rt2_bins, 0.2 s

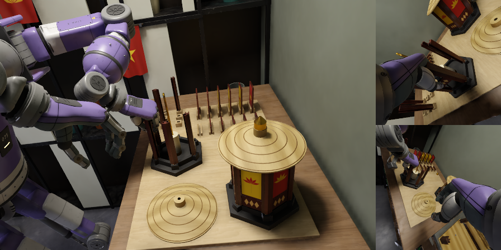R 380 -190 286, 1 0 -100, 77 64 1, 34, tips 15 22 124, 21 72 125, 4 71 125, -12 72 122. L 411 109 131, 3 35 -93, -100 -1 -3, 0, tips 15 -38 125, 16 -55 126, 7 -45 63, -10 -42 57. Base. Camera 588 -561 564, -8 84 -54, 99 0 -15

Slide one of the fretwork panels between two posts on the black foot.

0 128 128 128 128 128 128 163 128 128 128 128 128 128 128 128 128 128 128 128 128 128 128 128 128 128 255 128 129 128 128 127 128 128 128 128 128 128 128 128 128 128
